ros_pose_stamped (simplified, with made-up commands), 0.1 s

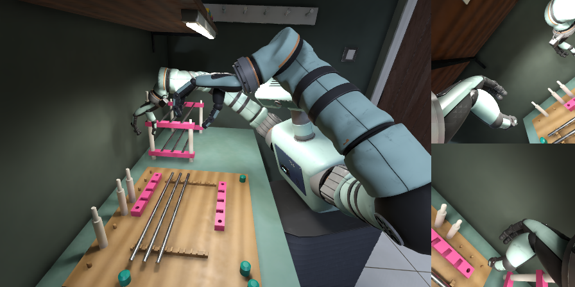R 676 -134 234, -3 0 -100, 97 -26 -3, 40, tips 12 13 104, 17 65 106, 4 66 105. L 538 171 385, 41 -8 -91, -89 16 -42, 43, tips 9 -11 104, 18 -67 106, 4 -67 105. Base. Camera 576 566 512, -20 -88 -42, -98 20 4
right_pose: {position: {x: 0.6762, y: -0.1337, z: 0.2345}, orientation: {x: -0.793, y: -0.609, z: 0.013, w: 0.009}}
right_gripper: {position: 0.0403}
right_thumb: {thumb_x: 0.0123, thumb_y: 0.0126, thumb_z: 0.1045}
right_index: {index_x: 0.0174, index_y: 0.0654, index_z: 0.1056}
right_middle: {middle_x: 0.0035, middle_y: 0.0657, middle_z: 0.1053}
left_pose: {position: {x: 0.5375, y: 0.1710, z: 0.3847}, orientation: {x: -0.626, y: 0.749, z: -0.167, w: 0.136}}
left_gripper: {position: 0.0434}
left_thumb: {thumb_x: 0.0090, thumb_y: -0.0107, thumb_z: 0.1043}
left_index: {index_x: 0.0179, index_y: -0.0665, index_z: 0.1057}
left_middle: {middle_x: 0.0035, middle_y: -0.0668, middle_z: 0.1052}
base: {forward: 0.0000, left: 0.0000, turn_left: 0.000}

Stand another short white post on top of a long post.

right_pose: {position: {x: 0.6997, y: -0.0930, z: 0.2101}, orientation: {x: -0.793, y: -0.610, z: 0.006, w: 0.007}}
right_gripper: {position: 0.0400}
right_thumb: {thumb_x: 0.0125, thumb_y: 0.0133, thumb_z: 0.1045}
right_index: {index_x: 0.0174, index_y: 0.0652, index_z: 0.1056}
right_middle: {middle_x: 0.0036, middle_y: 0.0657, middle_z: 0.1052}
left_pose: {position: {x: 0.5375, y: 0.1710, z: 0.3849}, orientation: {x: -0.626, y: 0.749, z: -0.167, w: 0.136}}
left_thumb: {thumb_x: 0.0089, thumb_y: -0.0109, thumb_z: 0.1043}
left_index: {index_x: 0.0179, index_y: -0.0660, index_z: 0.1056}
left_middle: {middle_x: 0.0034, middle_y: -0.0664, middle_z: 0.1059}
